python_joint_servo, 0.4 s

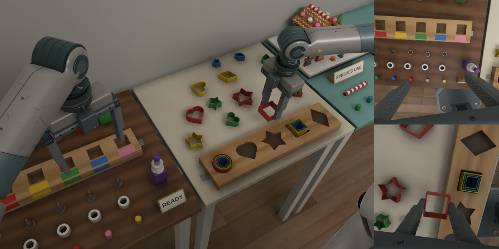R joints 113 65 -108 121 -82 86 -25, 499 -361 82, 1 1 -100, -98 18 -1, 54. L joints 115 36 -92 95 111 -101 60, 594 195 253, 0 0 -100, 0 -100 0, 128. Torso joints 570. Base. Camera 147 314 865, 47 -42 -78, -65 -76 2
right.servo_j([1.964, 1.136, -1.894, 2.108, -1.423, 1.505, -0.444])
right.gripper.move(0.054)
left.servo_j([2.008, 0.632, -1.605, 1.657, 1.945, -1.759, 1.056])
left.gripper.move(0.128)
torso.move(0.570)
base.move(0.000, 0.000, 0.000)

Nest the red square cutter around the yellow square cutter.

right.servo_j([1.994, 1.361, -1.869, 2.294, -1.434, 1.596, -0.452])
right.gripper.move(0.051)
left.servo_j([2.008, 0.631, -1.606, 1.656, 1.944, -1.759, 1.054])
